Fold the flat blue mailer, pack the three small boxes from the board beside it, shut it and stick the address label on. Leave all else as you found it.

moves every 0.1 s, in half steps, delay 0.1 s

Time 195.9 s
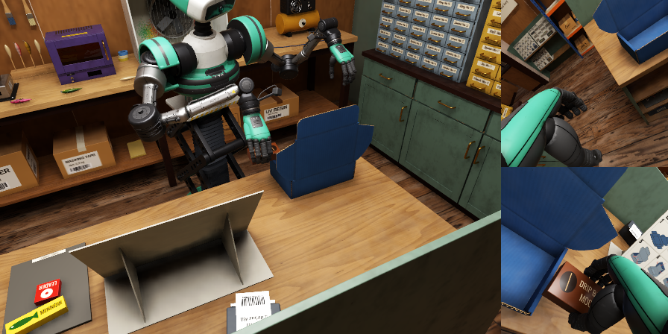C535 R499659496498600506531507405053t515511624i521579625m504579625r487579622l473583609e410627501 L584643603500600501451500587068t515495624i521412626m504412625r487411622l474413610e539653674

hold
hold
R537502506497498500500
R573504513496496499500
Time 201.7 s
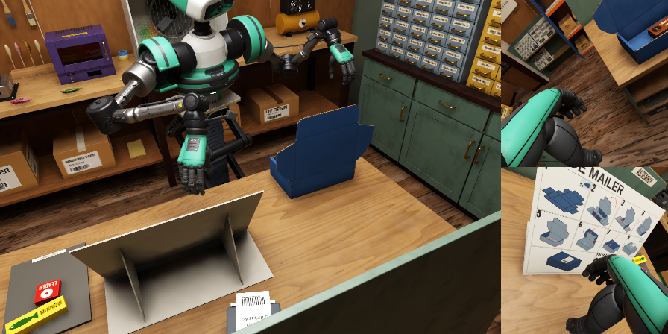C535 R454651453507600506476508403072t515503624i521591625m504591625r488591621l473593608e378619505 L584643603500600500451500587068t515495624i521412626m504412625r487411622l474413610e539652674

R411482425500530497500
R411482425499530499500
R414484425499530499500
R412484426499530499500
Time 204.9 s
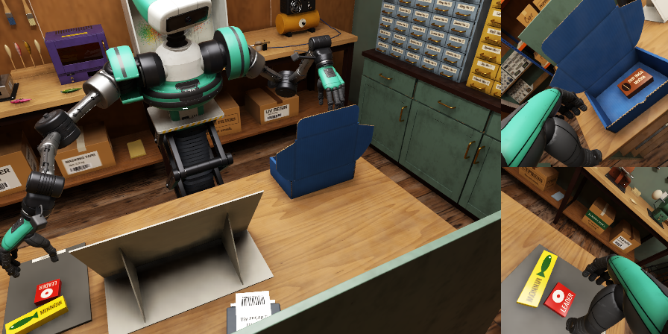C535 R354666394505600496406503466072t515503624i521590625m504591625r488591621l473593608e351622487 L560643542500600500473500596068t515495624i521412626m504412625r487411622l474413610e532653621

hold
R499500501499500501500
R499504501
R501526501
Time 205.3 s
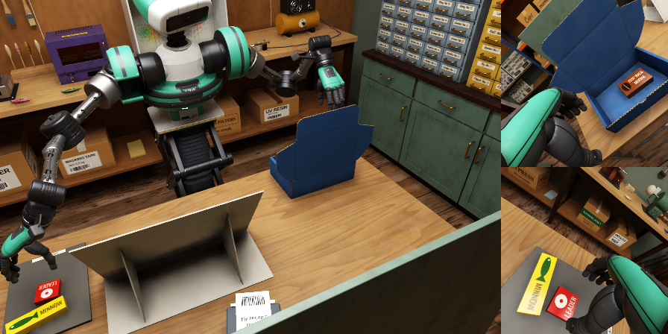C535 R354667394504600494405502468072t515503624i521590625m504591625r488591621l473593608e351622487 L560643542500600500473500596068t515495624i521412626m504412625r487411622l474413610e532653621

R501548504499502501500
R501558504
R501552504
R500544503
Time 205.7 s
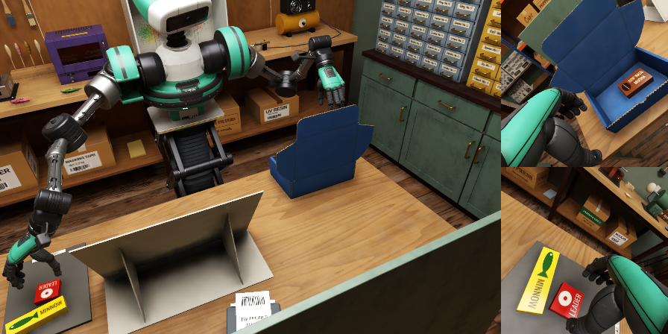C535 R354677394503600494405501469072t515503624i521590625m504591625r488591621l473593608e352626488 L560643542500600500473500596068t515495624i521412626m504412625r487411622l474413610e532653621

R499538501
R500534500
R500532500
R500520500
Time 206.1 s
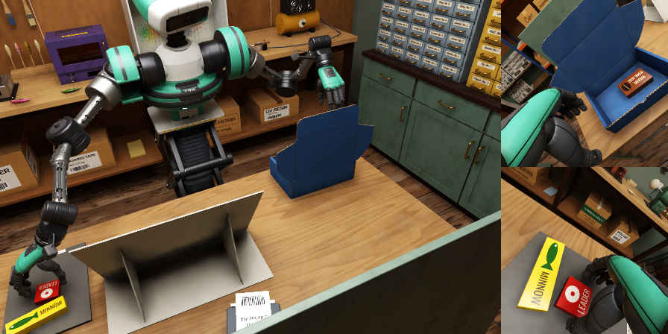C535 R354685394503600494405501469072t515503624i521590625m504591625r488591621l473593608e353629488 L560643542500600500473500596068t515495624i521412626m504412625r487411622l474413610e532653621

hold
R500500500
Rt500503500i500496500m500497500r500497500l500498501
Rt500505500i500494500m500495500r500495500l500495501
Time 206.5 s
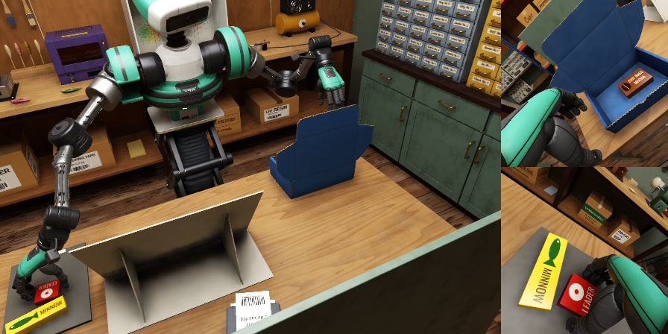C535 R354687394503600494405501469072t515503624i521590625m504591625r488591621l473592608e353629488 L560643542500600500473500596068t515495624i521412626m504412625r487411622l474413610e532653621

Rt500505500i500494500m500495500r500495500
Rt500505500i500494500m500495500r500495500l499495500
Rt500505500i500494500m500495500r500495500l499495500
Rt500505500i500495500m500495500r500495500l500495500
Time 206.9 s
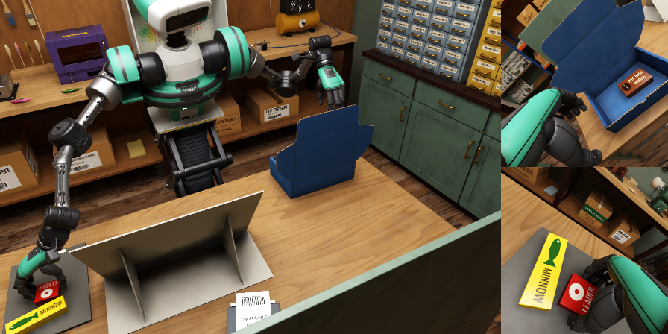C535 R354687394503600494405501469057t515510624i521581625m504584625r488583621l472585609e353629488 L560643542500600500473500596068t515495624i521412626m504412625r487411622l474413610e532653621

Rt500504500i500495500m500495500r500495500l500494500
Rt500499500i501500500m500495500r500495500l500495500
Rm500495500r500495500l500495500
Rt500503500i500499500m500501500
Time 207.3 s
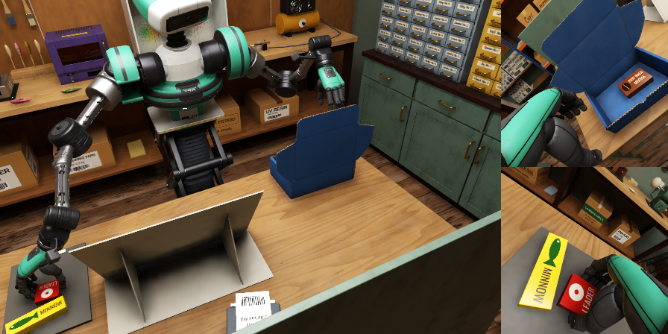C535 R354687394503600494405501469054t515510624i521580625m504579625r488579621l472579609e353629488 L560643542500600500473500596068t515495624i521412626m504412625r487411622l474413610e532653621

Rt500511500i499496500m500501500r499500500
Rt500517499i499493500m500499500r499500500
Ri500492499m500497499r500498500
Rt500515498i500490499m500495499l500499500
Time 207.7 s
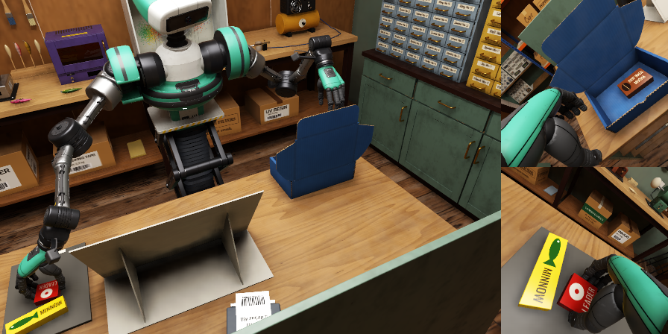C535 R354686394503600494405501469051t516513625i521578625m504579625r487578621l473576609e353629488 L560643542500600500473500596068t515495624i521412626m504412625r487411622l474413610e532653621

Rm500494499r501496499
Rl500499500
Rm500496499
R500496500
R500480500e493486498
R500458500
R500440500
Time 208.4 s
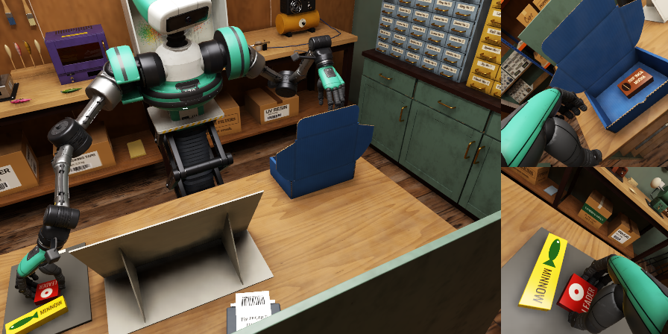C535 R354685394503600494405501469051t516512625i521578625m504578625r487578621l473575609e353628488 L560643542500600500473500596068t515495624i521412626m504412625r487411622l474413610e532653621

R504430501
R503420506500496500500
R507416510501492499500
R512422524503482494500
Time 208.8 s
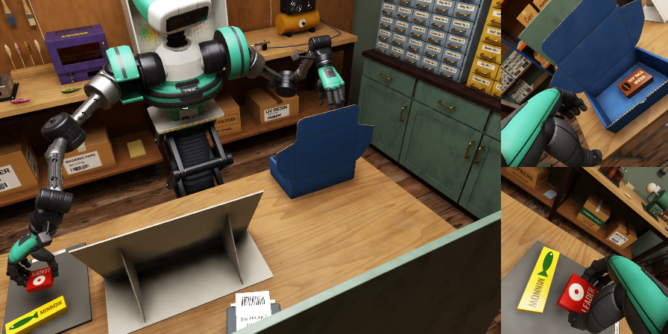C535 R354671395503600493405501468051t516512625i521578625m504578625r487578621l473575609e350623488 L560643542500600500473500596068t515495624i521412626m504412625r487411622l474413610e532653621

R521432536504472493500
R523438541504466493500
R526440541504466493500
R526440541504466493500
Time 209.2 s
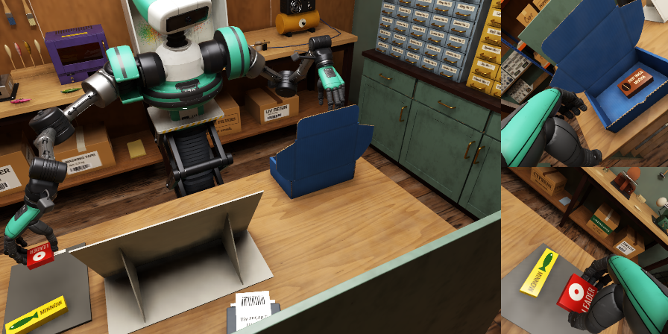C535 R359654402508600496414506449051t516512625i521578625m504578625r487578621l473575609e338619494 L560643542500600500473500596068t515495624i521412626m504412625r487411622l474413610e532653621

R523444539504468493500e461476526
R515464524503478494500
R507486510
hold
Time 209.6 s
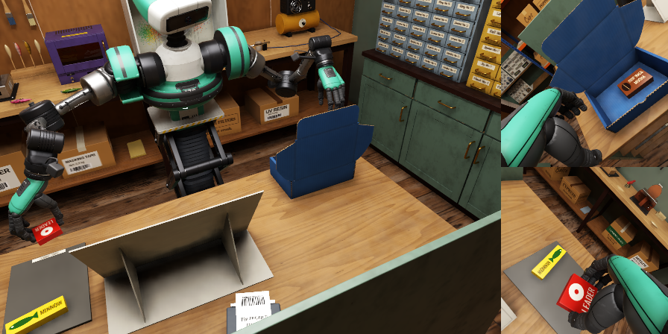C535 R363645409512599500425509434051t516512625i521578625m504578625r487578621l473575609e333615497 L560643542500600500473500596068t515495624i521412626m504412625r487411622l474413610e532653621

hold
hold
B499504501
B498510503
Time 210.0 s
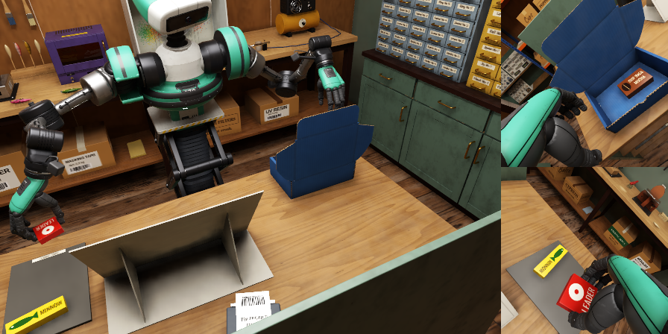C535 R363645409512599501425510434051t516512625i521578625m504578625r487578621l473575609e333615497 L560643542500600501473500596068t515495624i521412626m504412625r487411622l474413610e533653622

B497517505
B496523507
B495530510
B494536512
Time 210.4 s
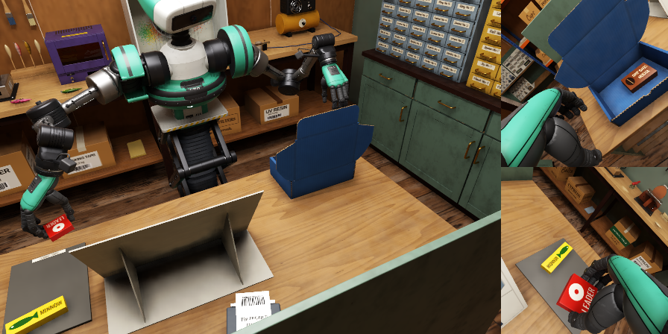C535 R373645412513599501426510433051t516512625i521578625m504578625r487578621l473575609e343615500 L567643549500600501472500596068t515495624i521412626m504412625r487411622l474413610e540653629

B493542514
B491547515
B490551516
B490554517
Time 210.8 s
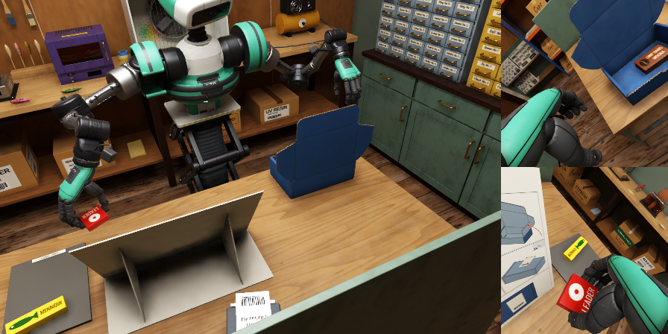C535 R395646421512599501429510430051t516512625i521578625m504578625r487578621l473575609e362615508 L583643565500600501468499595068t515495624i521412626m504412625r487411622l474413610e554653645

B490557519
Rt499515498m500497500r500498500 B489559520
R500498500 B489560519
B489559519
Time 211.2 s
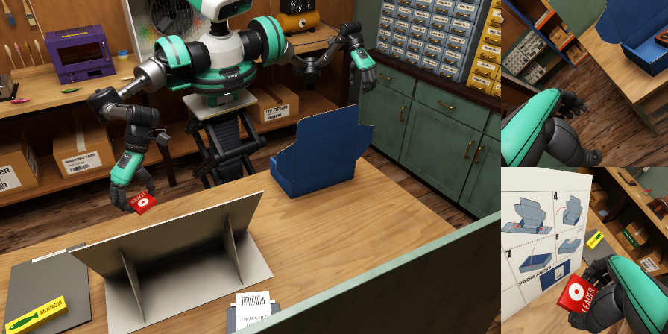C535 R424646433512599502433510426051t516512624i521578625m504579625r487578621l473575609e387615519 L604643587500600501463499593068t515495624i521412626m504412625r487411622l474413610e570653666

B489559519
B489557519
B490555518
B491551517
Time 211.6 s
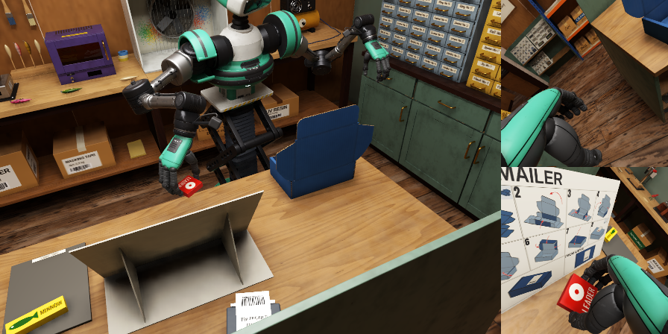C535 R453645448512599503437510423051t515513624i521578625m504579625r487578621l473575609e411615530 L624643612500600500458500591068t515495624i521412626m504412625r487411622l474413610e586653688

B492547515
B492542513
B493536512
B495530510
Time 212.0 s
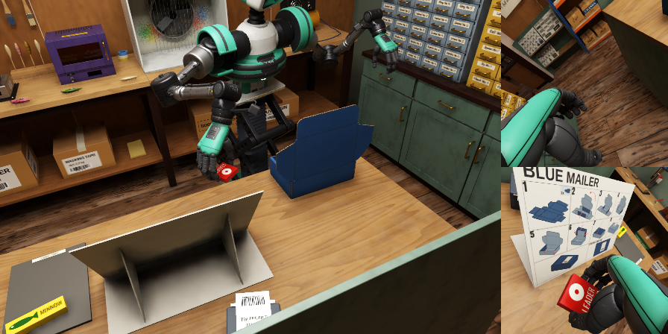C535 R472645459512599503440509420051t515513624i521578625m504579625r487578621l473575609e424615538 L638644629500600500454500589068t515495624i521412626m504412625r487411622l474413610e594653701

B496524508
B497518506
B498510503
hold
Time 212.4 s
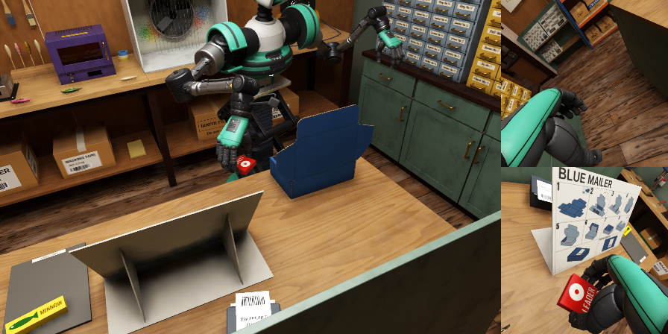C535 R485645466512599503442509419051t515513624i521578625m504579625r487578621l473575609e435615544 L646644640500600500452500588068t515495624i521412626m504412625r487411622l474413610e600653711

hold
hold
hold
hold
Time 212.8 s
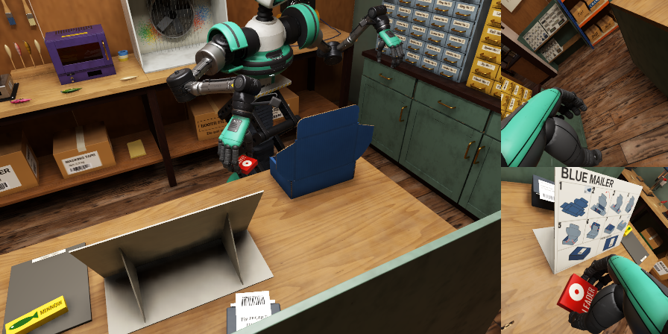C535 R485645466512599503442510419051t515513624i521578625m504579625r487578621l473575609e435615545 L646643641500600501452500588068t515495624i521412626m504412625r487411622l474413610e601653712

hold
hold
hold
R532508530497486503500
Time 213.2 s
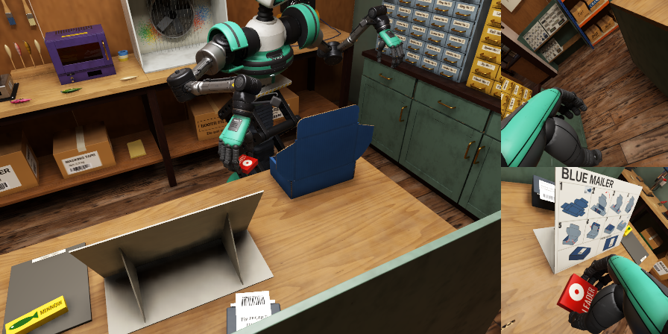C535 R485645466512599503442510419051t515513624i521578625m504579625r487578621l473575609e435615545 L646643641500600500452500588068t515495624i521412626m504412625r487411622l474413610e601653712

R567514563493470504500
R582518579491464506500
R581516581491464506500
R582518579491464506500
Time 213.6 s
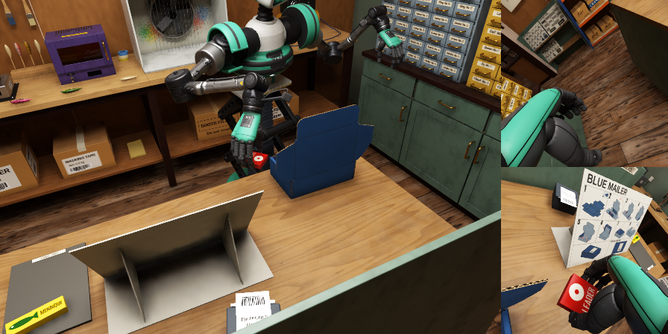C535 R495648476509600501456505410051t515513624i521578625m504579625r487578621l473575609e433617546 L646643641500600501452500588068t515495624i521412626m504412625r487411622l474413610e601653712

R581518578491462506500
R581520578491462506500e510508496
R581520578490464504500
R581518578490464501500t501515498m499496499r501497500
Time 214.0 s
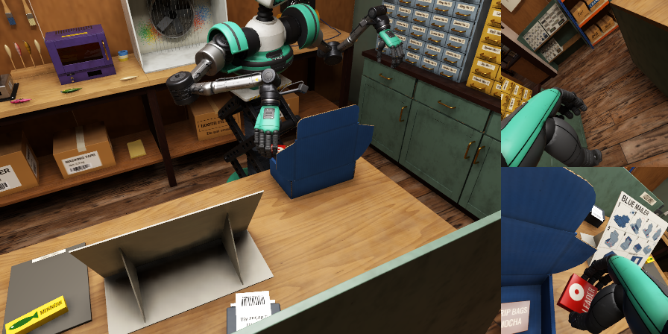C535 R514652495504600494484495401051t515513624i521578625m504579625r487578621l473575609e435619546 L646643641500600501452500588068t515495624i521412626m504412625r487411622l474413610e601652712

R579518579490464501500
R579518579490464501500
R574518573490466501500
R547512546494478500500
